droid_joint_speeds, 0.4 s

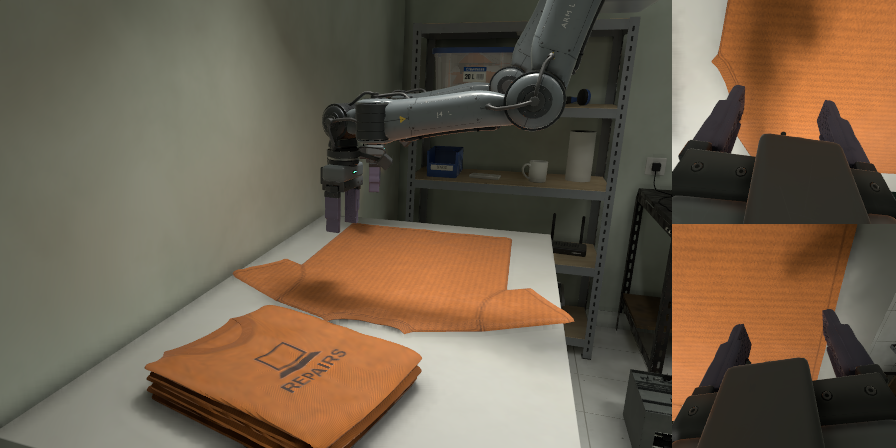R joints 18 2 0 64 -12 -82 -1, 529 -242 157, 0 0 -100, 22 -98 0, 76. L joints 8 1 0 79 -23 -87 15, 473 223 168, 0 0 -100, -13 -99 0, 77. Torso joints 712. Base. Camera 132 1257 459, 31 -91 -26, -94 -33 1

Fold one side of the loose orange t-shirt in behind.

[-0.35, 0.07, 0.08, 0.33, -0.32, 0.04, -0.29, 0.22, -0.35, 0.06, -0.08, 0.27, -0.24, 0.09, -0.22, 0.21, 0.000, 0.000, 0.000, 0.000]
